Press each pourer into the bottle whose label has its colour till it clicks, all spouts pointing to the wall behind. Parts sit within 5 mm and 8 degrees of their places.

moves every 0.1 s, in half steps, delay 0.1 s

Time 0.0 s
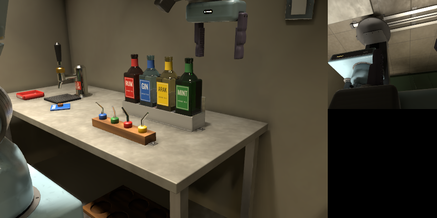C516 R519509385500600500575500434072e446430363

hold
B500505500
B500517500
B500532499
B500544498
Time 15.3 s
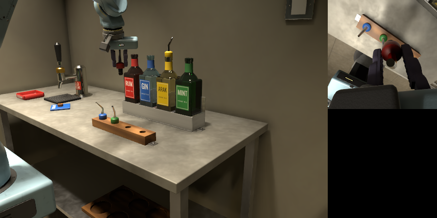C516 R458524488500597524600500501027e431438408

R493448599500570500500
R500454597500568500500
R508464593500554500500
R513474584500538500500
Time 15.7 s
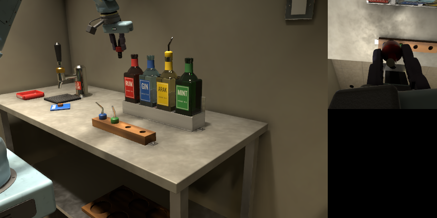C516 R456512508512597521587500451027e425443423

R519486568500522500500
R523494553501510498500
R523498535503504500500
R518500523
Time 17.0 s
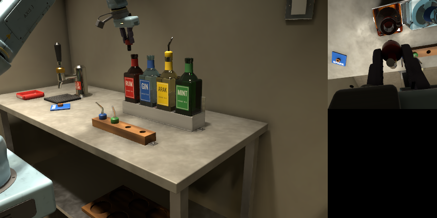C516 R464508529516597519576500435027e428460443

R516510519
R509512511
R505516504
R502522501
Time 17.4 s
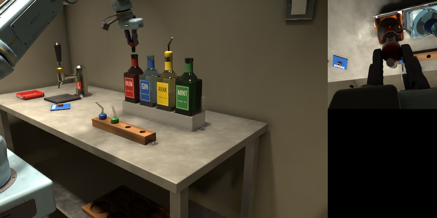C516 R467510532516597519576500435027e430466447

R499528502
R500530500
R500530500
R500530500
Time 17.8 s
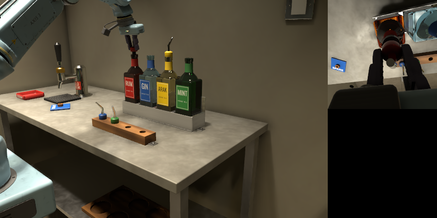C516 R467515533516597519576500435027e431466447

R498528499
R500536500
R499540502
hold
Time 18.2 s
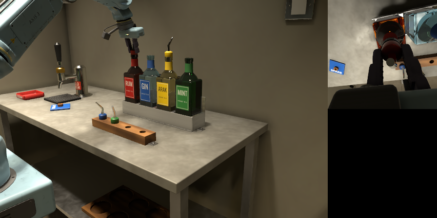C516 R467517533517596520576500435027e430465446

R498526499
R498512499
R498502499
R498496499
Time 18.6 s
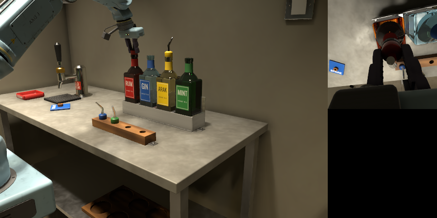C516 R467518533517596520576500435027e430465446

R498494499
hold
hold
R498494499500500500519
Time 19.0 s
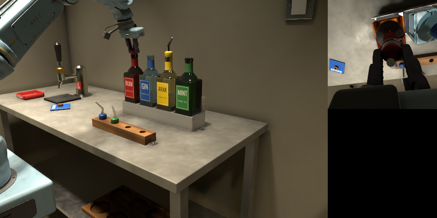C516 R467518533516597519576500435027e431466447

hold
hold
hold
R502502501
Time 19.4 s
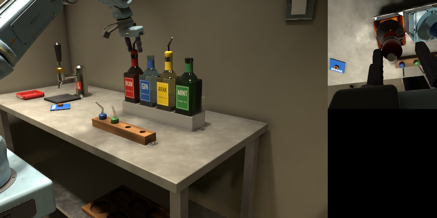C516 R467517533516597519576500435046e430466447

hold
R495498496
R485492490
R471486476499504502500
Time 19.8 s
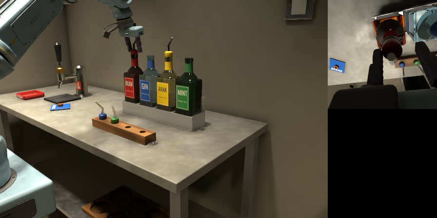C516 R466516532516597519576500435046e430465447

R459486452499508502500
R459494434499526502500
R468508426497554503500
R480524431496574505500
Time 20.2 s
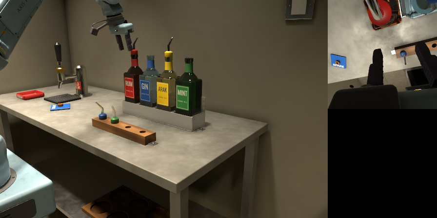C516 R458514521517597516565501424046e425454438

R490528437496580505500
R498532441498582506500
R502536444498580506500
R505538444500580506500
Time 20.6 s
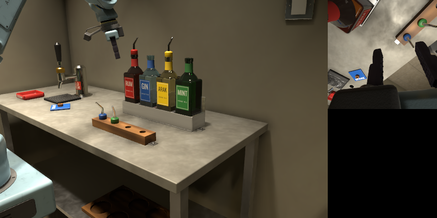C516 R457521507519598503511501401046e417449434

R504540446500580506500
R507544445500580506500
R508548444502582507500
R508550444503580505500
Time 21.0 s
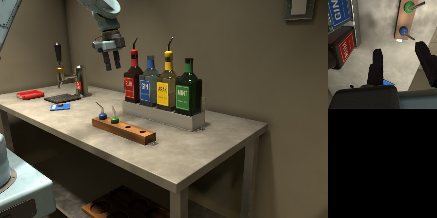C516 R458530495513599493451500413046e415448433

R508552447505578504500
R507556451505578504500
R506558455503572503500
R504562461503556503500e509510511
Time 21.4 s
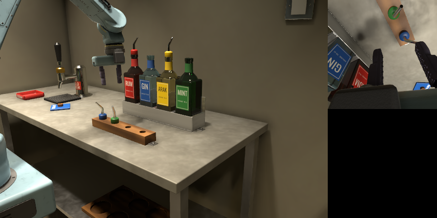C516 R460542484505599491411500455046e415448434

R503562471502536501500e514512512
R503552481503520500500
R498538493
R500522497
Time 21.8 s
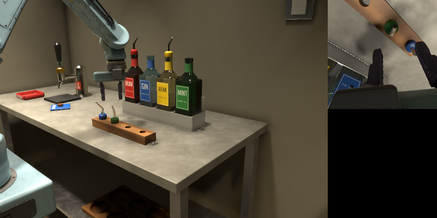C516 R460554478502600492402500478046e417451437

hold
hold
hold
R501514498499502502500
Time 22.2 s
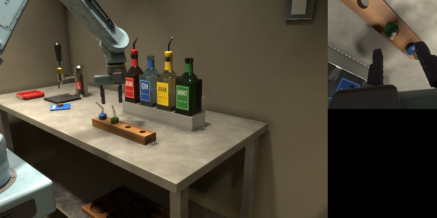C516 R460556478502600492402500478046e417452438

R501530496499504502500
R502546494500504500500
R501554493501504498500
R498554493500504500500
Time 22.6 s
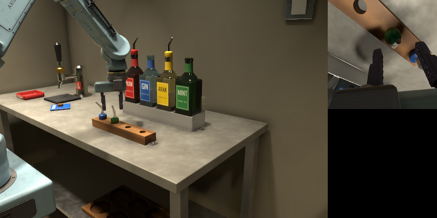C516 R461564477502600492402500481046e419455440

R495544496
R496528499
R496516499500500500474
hold
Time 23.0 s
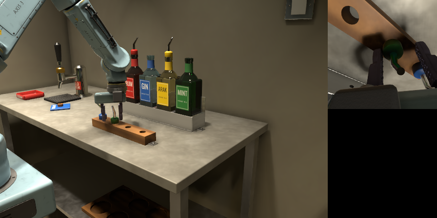C516 R460572476501600491402500482046e420459444

hold
R500500500
hold
hold
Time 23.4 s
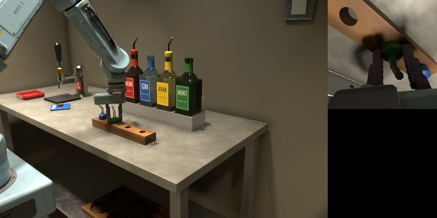C516 R459572476501600491402500482027e420460445

R500498500
R500486500500500500490
R500468500
R502444501500492500500
